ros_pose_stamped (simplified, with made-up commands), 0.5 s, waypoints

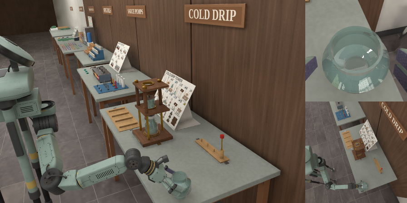R 744 -505 79, 75 -17 -64, -23 -97 0, 120. Base. Camera 347 -1337 854, 32 87 -38, 93 -37 -7
pose: {position: {x: 0.7443, y: -0.5051, z: 0.0788}, orientation: {x: 0.901, y: -0.105, z: 0.419, w: 0.046}}
gripper: {position: 0.1200}
base: {forward: 0.0000, left: 0.0000, turn_left: 0.000}

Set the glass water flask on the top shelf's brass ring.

pose: {position: {x: 0.7579, y: -0.5078, z: 0.0666}, orientation: {x: 0.900, y: -0.105, z: 0.420, w: 0.048}}
base: {forward: 0.0001, left: 0.0000, turn_left: 0.000}
